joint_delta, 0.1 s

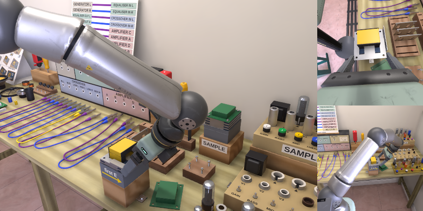R joints 55 48 9 79 18 83 -145, 437 -337 130, 0 62 -79, 100 0 0, 95. Torso joints 514. Camera 22 -727 539, 72 56 -41, 61 -79 -3

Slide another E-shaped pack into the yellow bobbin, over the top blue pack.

R501499500502502498502515
